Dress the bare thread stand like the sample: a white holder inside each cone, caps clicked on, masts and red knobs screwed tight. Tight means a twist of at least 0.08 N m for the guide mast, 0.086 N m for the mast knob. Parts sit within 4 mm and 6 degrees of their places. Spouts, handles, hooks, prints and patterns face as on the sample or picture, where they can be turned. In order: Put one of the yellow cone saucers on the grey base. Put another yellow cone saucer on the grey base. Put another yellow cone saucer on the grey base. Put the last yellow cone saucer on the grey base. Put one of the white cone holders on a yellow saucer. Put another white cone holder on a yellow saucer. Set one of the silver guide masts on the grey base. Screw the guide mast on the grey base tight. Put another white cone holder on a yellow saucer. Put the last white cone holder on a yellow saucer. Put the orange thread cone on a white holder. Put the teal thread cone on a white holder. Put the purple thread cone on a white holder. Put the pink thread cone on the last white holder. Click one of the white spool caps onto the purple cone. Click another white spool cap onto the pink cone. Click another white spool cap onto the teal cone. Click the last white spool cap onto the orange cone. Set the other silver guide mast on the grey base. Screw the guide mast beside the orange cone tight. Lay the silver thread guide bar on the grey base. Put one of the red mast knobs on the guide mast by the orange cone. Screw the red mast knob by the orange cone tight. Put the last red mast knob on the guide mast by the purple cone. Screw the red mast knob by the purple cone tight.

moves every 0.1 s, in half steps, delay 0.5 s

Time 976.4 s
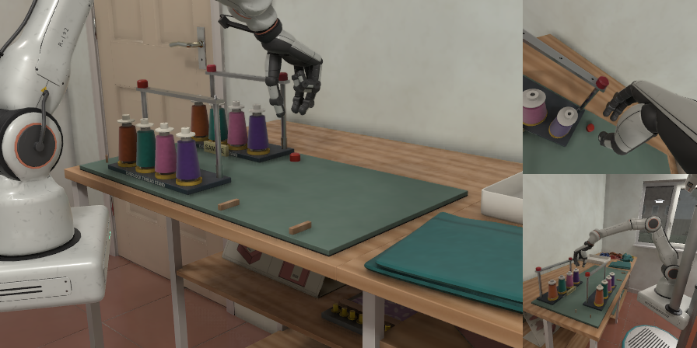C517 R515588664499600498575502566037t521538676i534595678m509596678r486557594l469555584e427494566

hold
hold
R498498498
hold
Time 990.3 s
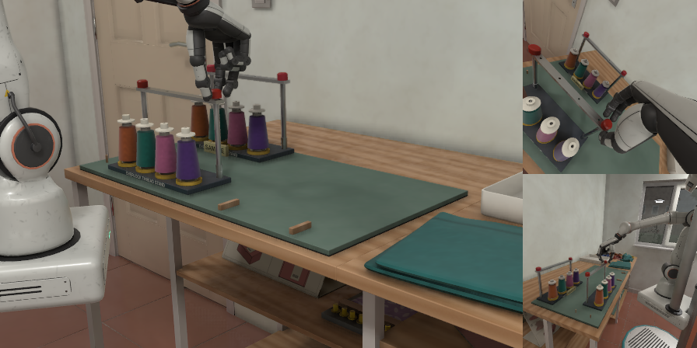C517 R472567625501600499550501587033t521539677i533593677m509594678r486557594l470556585e387482523

R502500498500430502500
R502500498500420502500
R502500498500414502500
R500500498500408502500
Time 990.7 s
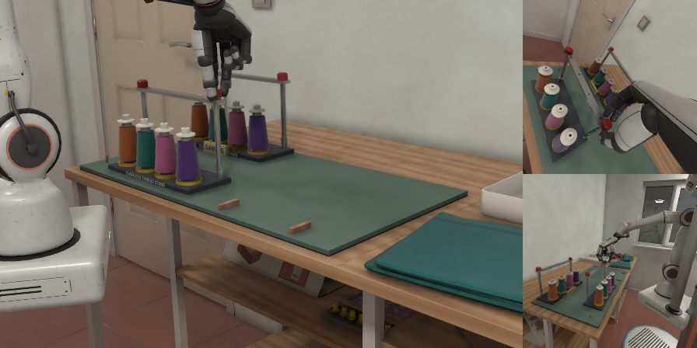C517 R472567625501600499515501599033t521539677i533593677m509594678r486557594l470556585e392481529

R500500500498412504500
R500500500496426504500
R500498500496444504500
R498498500498456504500
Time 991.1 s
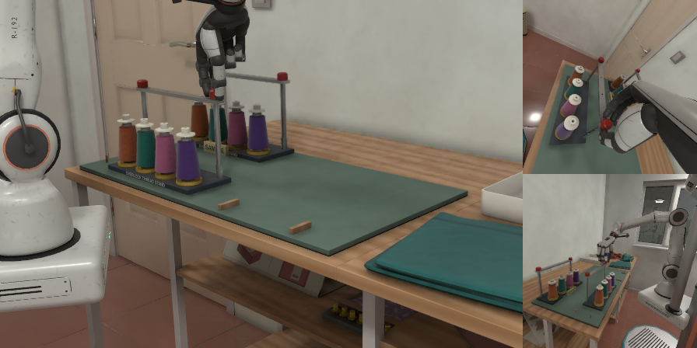C517 R472567625502600500464501593033t521539677i533593677m509594678r486557594l470556585e405482538

R498500498498472502500
R498500498498486502500
R498498498498494502500
hold
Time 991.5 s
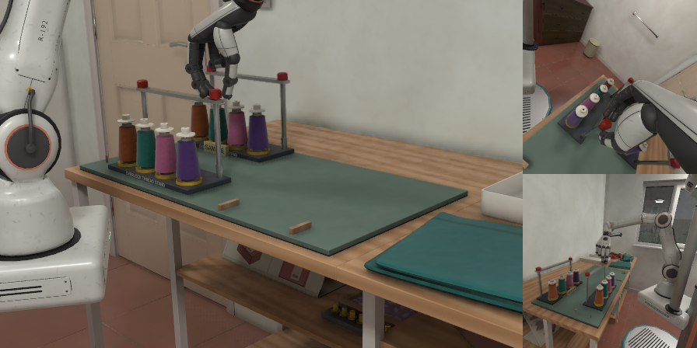C517 R473567625502600501416501554033t521539677i533593677m509594678r486557594l470556585e420486550

hold
hold
Rt500505500i500499501m500497500
R498498498500502500500t500510500i500493501m500491500
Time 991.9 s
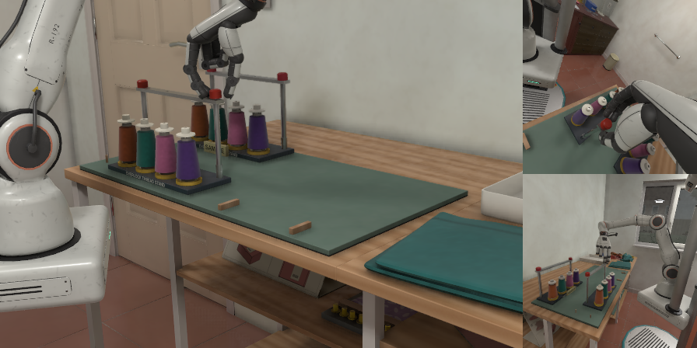C517 R472567625501600501406500533033t521539677i533593677m509594678r486557594l470556585e425489555

R498498498500508500500t500512500i500489500m500488500
R498498496500516498500t500506500i500493500m500495500
R498498496500544498500t501503499i500498499
R498498496500572500500t502508497i499496498m500498498r500500499l500500499
R498498496500588500500t502513496i499493498m500495498r500500496l500500496
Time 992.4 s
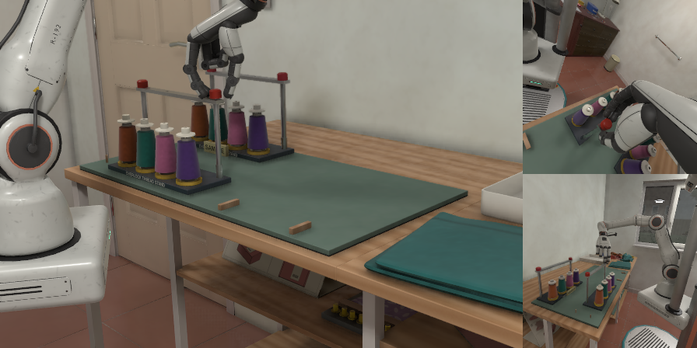C517 R472567625500600500405500533032t521540677i533593678m509593678r486557594l470556585e425490556

R498496496502594498500t503516495i498491497m500493497l501500496
R496496496504590496500r500500496l501501496
R496496496504586496500i498492498r500500496l501501496
R496496496502580496500r500500496
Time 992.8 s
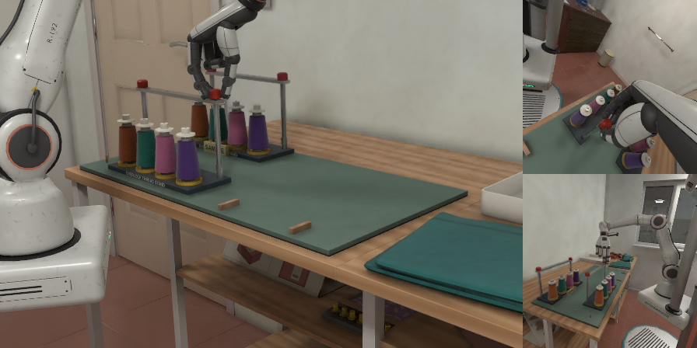C517 R472567625501600499412501548019t520546678i534587679m509585678r486557594l470556585e422488553

R496496498502570496500r500501496l500501497
R498496498502560496500r500501496l500501497
R498496498500556496500
R498498498500554496500r499501496l500501497
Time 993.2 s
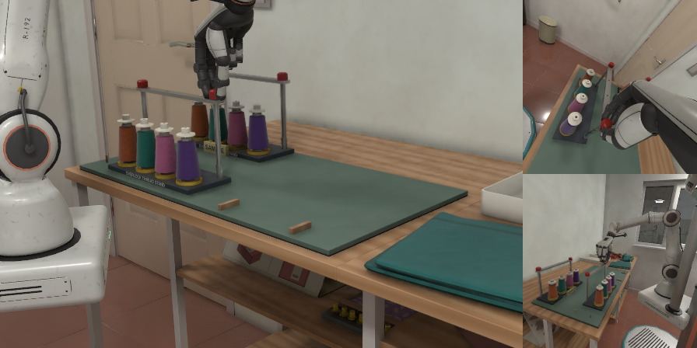C517 R472567625499600498461502592017t520547677i534586678m509584678r486557589l470556581e407482540

R498498498500550496500
R498498498500544498500
R498498498498544498500r500502499l500501498
R498498498498544498500
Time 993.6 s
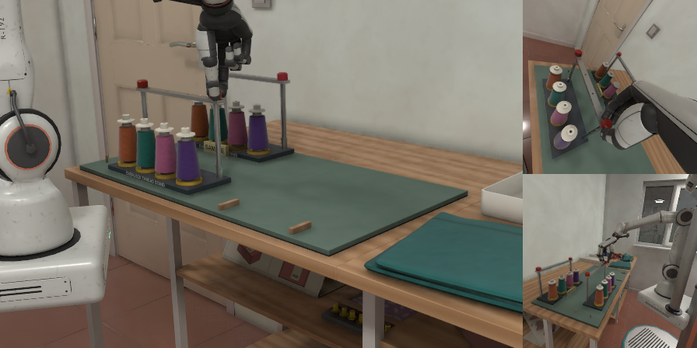C517 R472567625499600499513501599017t520547677i534586678m509584678r486558584l470558576e394481530

R498496500498544498500
R498496500498544498500r499502499
R498496500498546498500
R498496500498546498500
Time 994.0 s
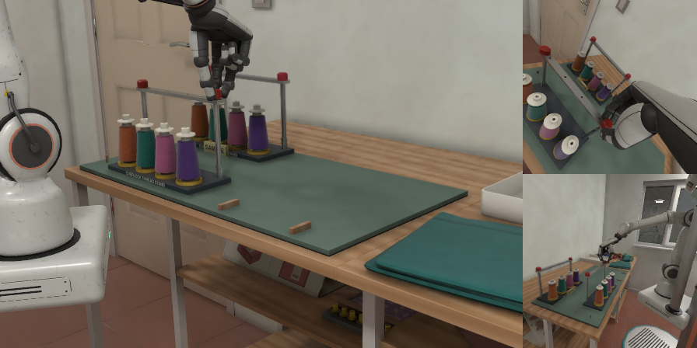C517 R472567625499600500549501587017t520547677i534586679m509584678r486558581l469559573e387481524

R498498500498548498500
R498498500498556498500
R500496500498564498500
R500496500498574500500
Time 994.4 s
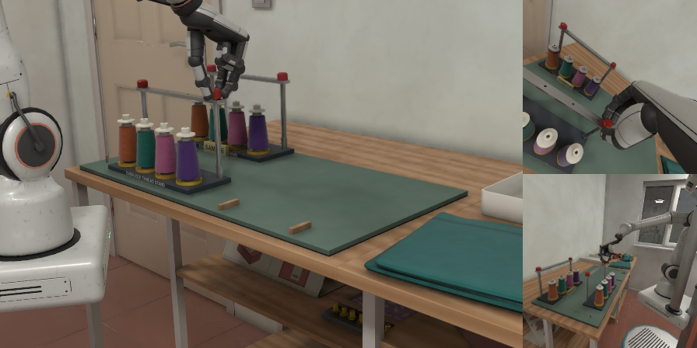C517 R472567625499600500578501563017t521547677i534586679m509584678r486561579l469560572e387482521

R500496500498584500500
R500496502498596500500
R500496502498600500500
R502496502496602502500
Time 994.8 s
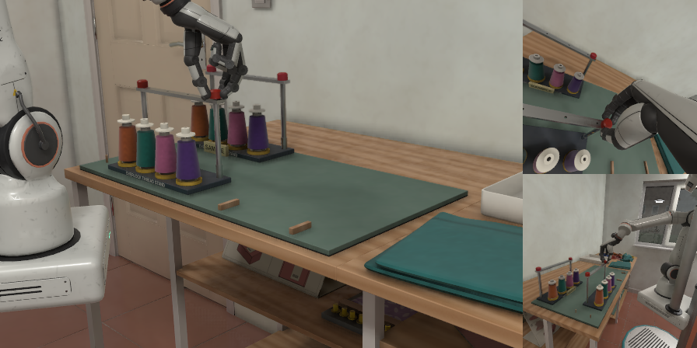C517 R471567625500600500594500534017t521548677i534587679m509584678r485561579l469560572e390481522

R502498500496604502500
R502498500498604502500
R502498500498606502500
R502498498498604502500
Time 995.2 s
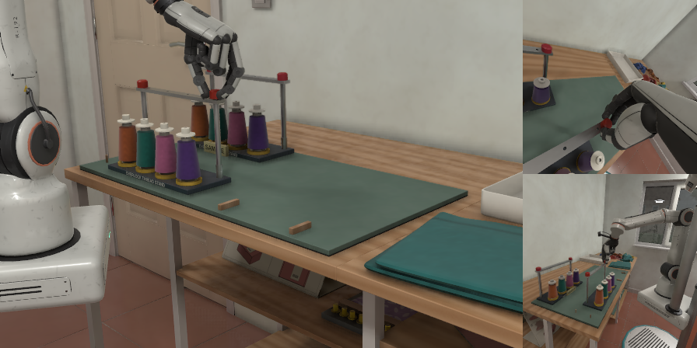C517 R471567625500600501596500472017t521547677i534587679m509584678r485561579l469560572e397481536

R502498498500604502500
R502498498500596502500
R502498498500556502500
R500496498500518502500
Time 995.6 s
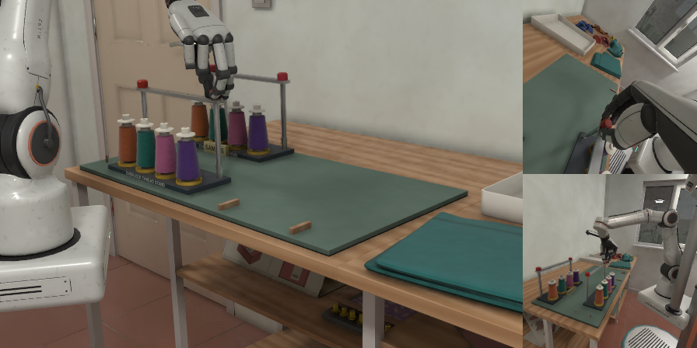C517 R472567626501600500549500413017t521547677i534587679m509584678r485561579l469560572e407486559

hold
hold
R500496498502500500500t503510497i499494498m500496498
Rt501503499i500498499m500499499
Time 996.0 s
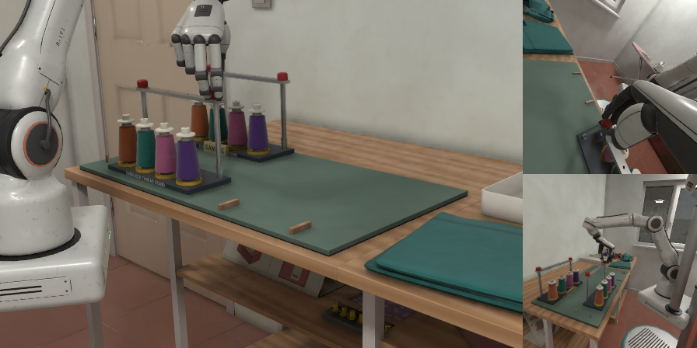C517 R472567626501600499476500403017t521547677i534586679m509584678r485561579l469560572e420495572

R498496496500496500500t500499500i500501500m500501500
R498496496500486500500t500499500i500501500m500501500
R498498498500454500500t500498500i500502500m500502500
R498498498500422500500t500498500i500503500m500502500
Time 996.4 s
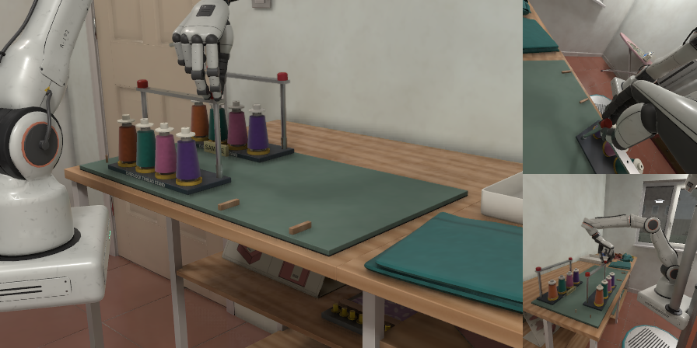C517 R472567626500600499468499405017t521547677i534586679m509584678r485561579l469560572e422496573

R496496498500404500500t500494500i500506500m500506500r500499502l500499502
R496496496502400498500m500508500r500498506l501498505
R496496496502396498500m500506500r501495507l502496506
R496496496500396498500t501499500m500502500r500498508l501499506
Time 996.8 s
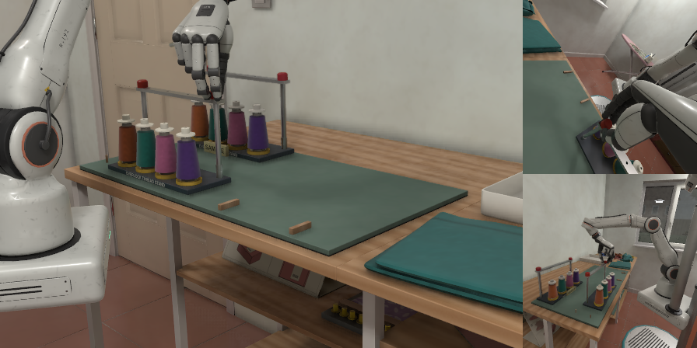C517 R472567626500600499472499404020t521545677i534588679m509586678r485561579l469560572e421495572

R498496498500396498500r500500505l500499503
R498498498502396498500m500499500r500500506l500500502
R498498496502396500500r500500503l500500502
R499496494502402498500r500500503l501500502
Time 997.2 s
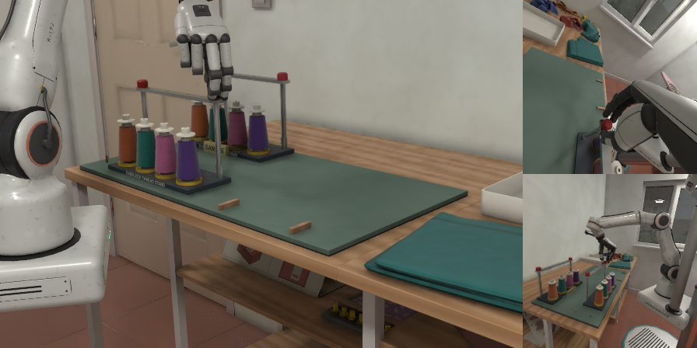C517 R472567626499600499537500407031t521540677i534593679m509592678r485560582l469558574e410488563

R498496496502412498500r500500502l501500502
R498498496504424498500l501500502
R498498496504432500500l500500502
R500498496504440500500
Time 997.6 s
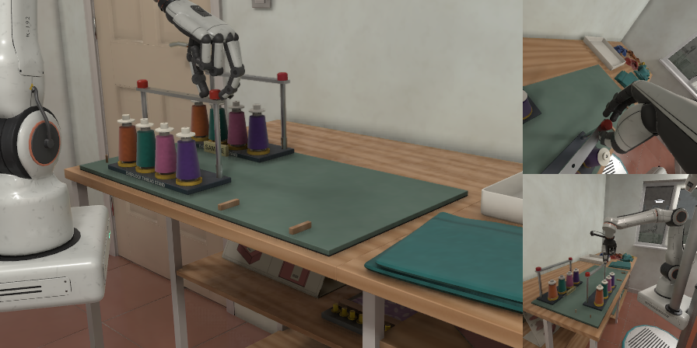C517 R472567626499600499592500461034t521539677i534594679m509594678r486558590l469556580e399481541

R502498496502450500500l500499502
R502498496502454500500l501499501
R500498496502456500500
R500498496502456500500
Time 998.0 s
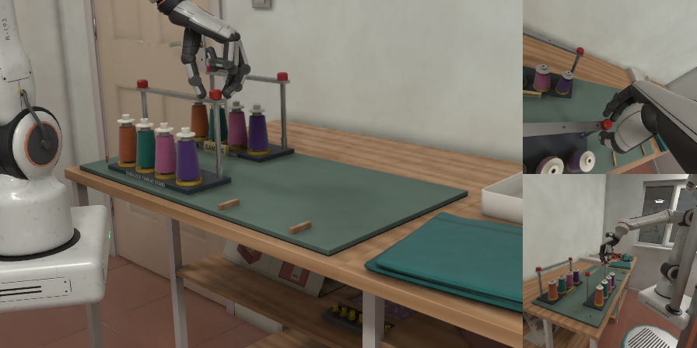C517 R471567625500600498596501526034t521539677i534594679m509594678r486557594l470556582e391481525

R502498496502456500500
R502498496502456500500
R502500496502456502500
R502500498502456502500
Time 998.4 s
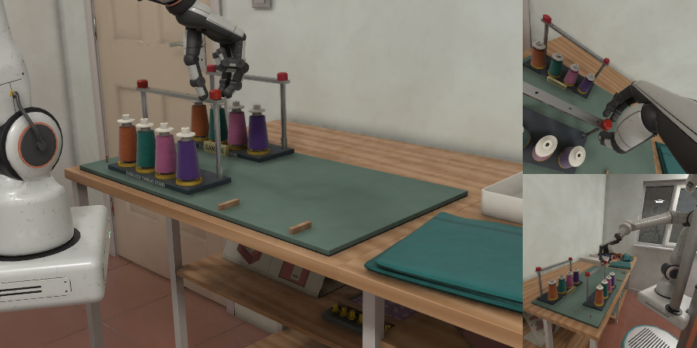C517 R471567625500600498578501563034t521539677i534594679m509594678r486557594l469555585e387482521

R502500498502454502500
R500498498502448502500
R500498498502444502500
R502500498500440502500
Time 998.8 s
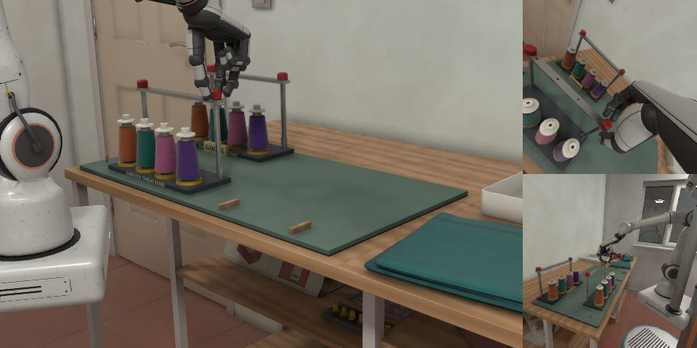C517 R472567625501600498549501587034t521539677i534594679m509594678r486557594l470555585e387481524

R502500498500432502500
R500500498500424504500
R500500500498420504500
R500502498498414504500
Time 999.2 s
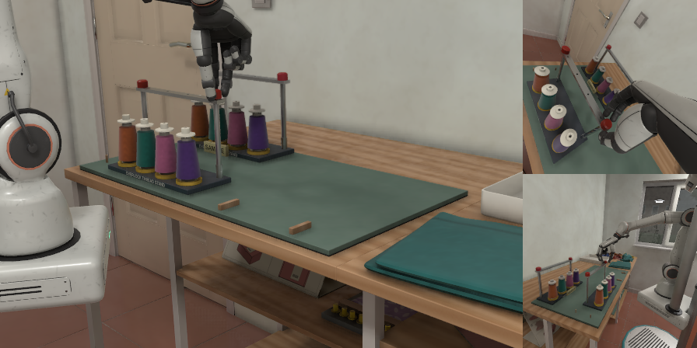C517 R472567625501600499520501598034t521539677i534594679m509594678r486557594l470555585e391481528

R500502498498408504500
R500500498496408504500
R500500500496412504500
R500500500496444504500
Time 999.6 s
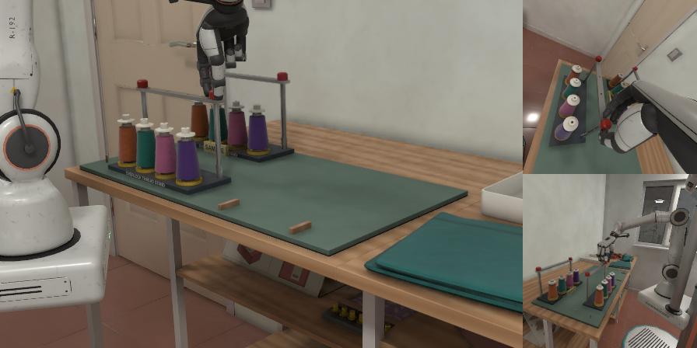C517 R472567625502600500469501595034t521539677i534594679m509594678r486557594l470555585e403481537

hold
R498500496496498502500
hold
Rt500503500i500496500m500498500
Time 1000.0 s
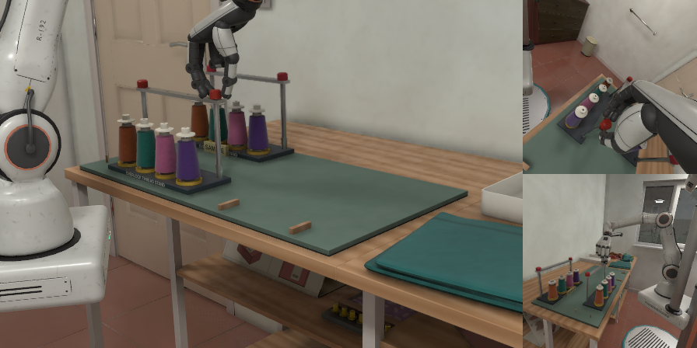C517 R472567625502600501416501555034t521539677i534594679m509594678r486557594l470555585e420486550

Rt500508500i500490500m500492500
R498498498500502500500t500512500i500487499m500488500
R498498498500506500500t500510500i500492499m500494500
R498498498500514500500t500501499i499496499
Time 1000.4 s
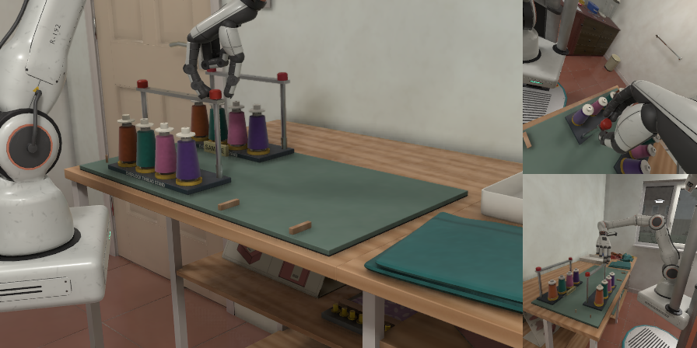C517 R473567625501600500405501532034t521539677i534594679m509594678r486557594l470555585e425490556

R498498496500542500500t500506497i498495498m500498498r500500499l500500499
R498498496500572498500t501511496i498493497m500495497r500500496l500501497
R498496496502588498500t502515496i498491497m500494497l501501496
R498496496504594498500r500500496l501501496
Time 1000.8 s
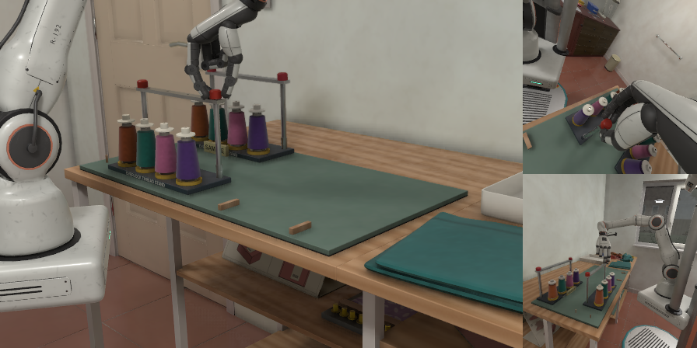C517 R472567625500600499406501533020t521546677i534586679m509586678r486557594l470555585e425490556

R500496498504592496500r500500496l501501496
R502496500505586494500t506512497i497494499r500500496
R502496500504580496500t505513497m500491497r500501496l500501497
R500496498502570496500t502514496i498495498r500501496l500501497
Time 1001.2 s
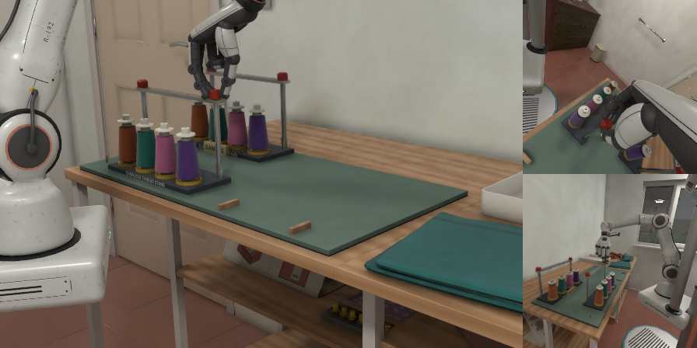C517 R472567625500600497420501559018t521546676i534585678m509585678r486557593l470556583e420487550

R500496498502562496500r500501496l500501497
R500498498500556496500i498494498r499501496l500501497
R500496498500552496500
R500496498500548496500r499502498l500501498
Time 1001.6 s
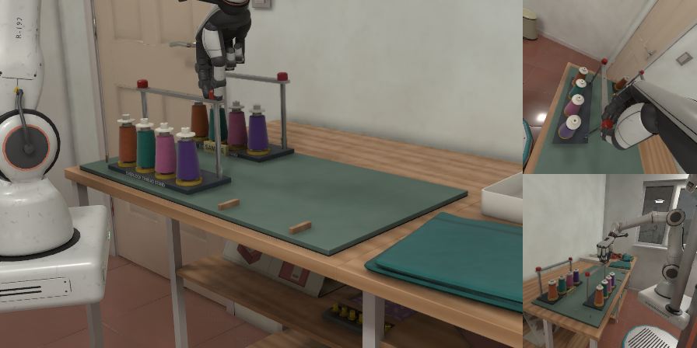C517 R472567625499600498474502597016t522547676i534582678m509586678r486557587l470557578e403481537

R500498498500546496500
R500498498500544498500
R500498498500544498500t500513496r500502499
R500498498500546498500
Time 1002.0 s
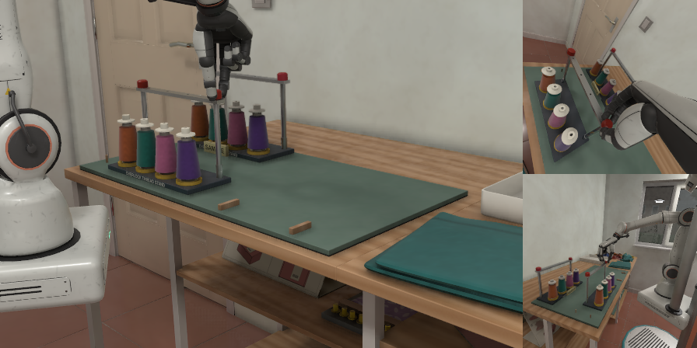C517 R472567625499600499523502597016t523547677i534583678m509586678r486558582l469558574e392481529

R500498498498546498500
R500496498498544498500
R500496498500546500500
R500498498500548500500
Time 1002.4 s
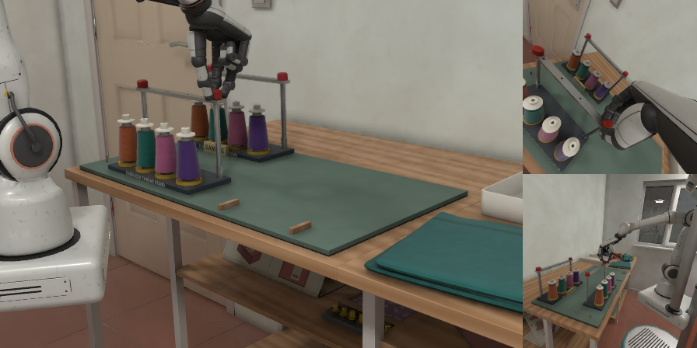C517 R472567625499600499555501584016t523547677i534583678m509586678r485560580l469559572e387482523

R500498498498556500500
R500496498498564498500
R500496498498572498500
R500498498498584500500
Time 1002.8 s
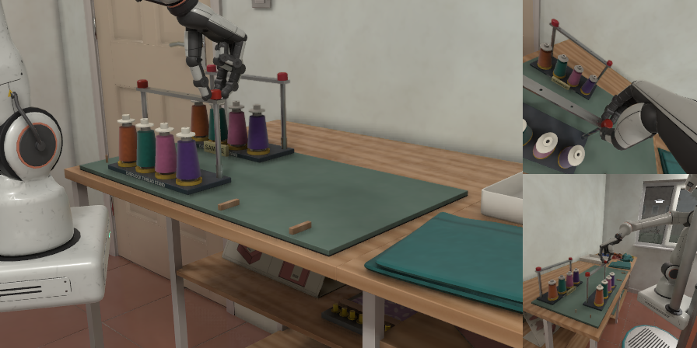C517 R471567625500600499579500561016t523548676i534584678m509586678r486561580l469559572e387482520

R502496498498592500500
R500496498498600500500
R500498498498604502500
R500498498498604502500t499513496
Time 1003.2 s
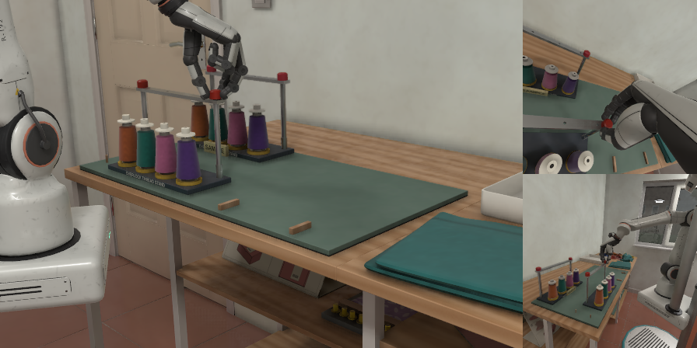C517 R471567625500600500597500523016t523548676i534584679m509586678r486561580l469559572e391481524

R500498498498602504500
R500498498498604504500
R500498498498604504500
R498498498500602504500
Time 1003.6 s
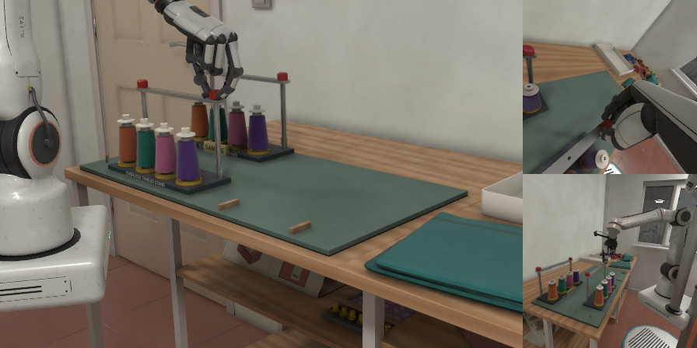C517 R472567626501600501590499456016t523547676i534584679m509586678r486561580l469559572e399482541

R498498498500596502500
R498498498500560502500
R498496498500520504500
R496496498
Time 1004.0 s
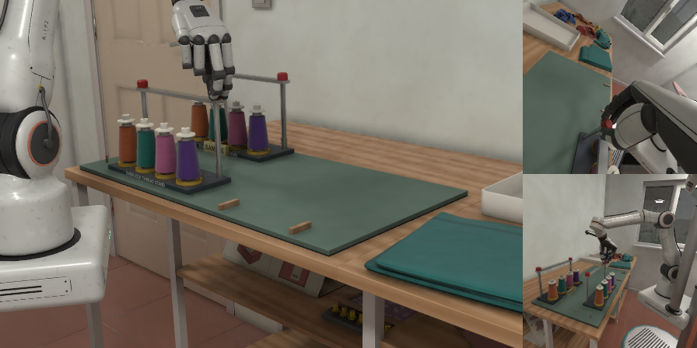C517 R472567626501600500532500405016t522547676i534584679m509586678r486561580l469559572e410488563

hold
Rt500509497i499495498m500493497
Rt500503499i500498499m500498499
R496496498502498500500t500499500i500501500m500501500
